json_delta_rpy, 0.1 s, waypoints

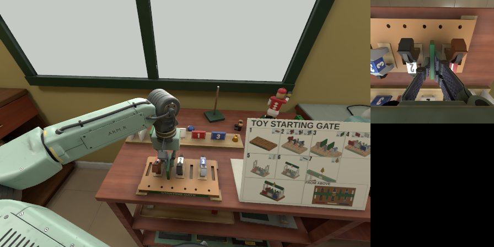R 579 92 74, 0 0 -100, -1 100 0, 9. Base. Camera 242 7 529, 78 6 -62, 8 -100 0

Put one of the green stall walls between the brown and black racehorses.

{"arm": {"position": {"x": -0.8, "y": -0.1, "z": -1.0}, "rotation": {"roll": -0.3, "pitch": -0.1, "yaw": -0.8}, "grip": 0.17}, "base": {"forward": 0.5, "left": -0.2, "turn_left": 0.0}}
